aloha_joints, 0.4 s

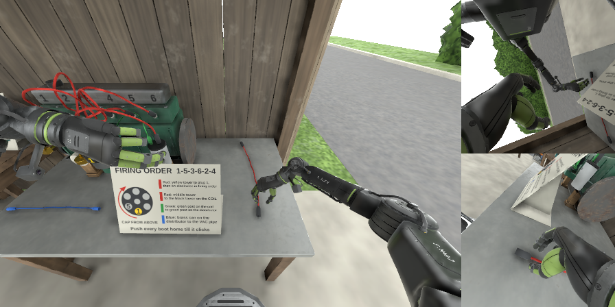R joints 57 37 -73 69 -72 63 120, 486 -143 61, -19 7 -98, 17 98 4, 32, tips 15 23 125, 24 70 126, 6 71 126, -10 40 66, -21 39 60. L joints 64 79 -40 119 -37 63 63, 384 190 447, 65 -58 -50, 67 75 0, 68, tips 14 -5 124, 24 -88 125, 7 -89 125, -10 -40 66, -21 -39 60. Torso joints 401. Base. Head 0 41. Camera 107 1 678, 75 0 -66, 0 -100 0
[1.109, 1.385, -0.702, 2.078, -0.646, 1.097, 1.107, 0.71, 0.014, -0.005, 0.124, 0.024, -0.088, 0.125, 0.007, -0.089, 0.125, -0.010, -0.040, 0.066, -0.021, -0.039, 0.060, 0.993, 0.642, -1.279, 1.207, -1.259, 1.095, 2.090, 0.34, 0.015, 0.023, 0.125, 0.024, 0.070, 0.126, 0.006, 0.071, 0.126, -0.010, 0.040, 0.066, -0.021, 0.039, 0.060, 0.401, 0.000, 0.000, 0.000, 0.000, 0.720]

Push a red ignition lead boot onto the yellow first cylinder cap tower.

[1.109, 1.385, -0.702, 2.077, -0.645, 1.097, 1.106, 0.71, 0.015, -0.005, 0.124, 0.024, -0.088, 0.125, 0.006, -0.089, 0.125, -0.010, -0.040, 0.066, -0.021, -0.038, 0.059, 0.986, 0.629, -1.282, 1.179, -1.260, 1.091, 2.087, 0.34, 0.015, 0.023, 0.125, 0.024, 0.070, 0.126, 0.006, 0.071, 0.126, -0.010, 0.040, 0.066, -0.021, 0.039, 0.059, 0.401, 0.000, 0.000, 0.000, 0.000, 0.721]
